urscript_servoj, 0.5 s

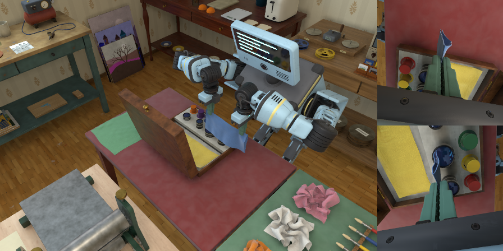R joints 148 33 -80 107 115 -104 -11, 447 -126 195, 1 1 -100, -100 0 -1, 2. L joints 149 24 -82 101 115 -102 -8, 448 67 195, 0 -1 -100, 100 1 0, 2. Torso joints 260. Base. Camera 1249 653 1126, -48 -56 -67, -74 68 -4
servoj([2.5851, 0.5804, -1.3974, 1.8616, 1.9988, -1.8200, -0.2005]) # right
rq_move(250) # right
servoj([2.6007, 0.4129, -1.4251, 1.7623, 2.0062, -1.7826, -0.1369]) # left
rq_move(250) # left
set_torso([0.260])
set_base([0.000, 0.000, 0.0000])

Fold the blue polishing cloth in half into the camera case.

servoj([2.5797, 0.7662, -1.3666, 1.9754, 2.0229, -1.8660, -0.2582]) # right
servoj([2.6198, 0.2470, -1.4273, 1.6938, 2.0176, -1.7431, -0.0451]) # left
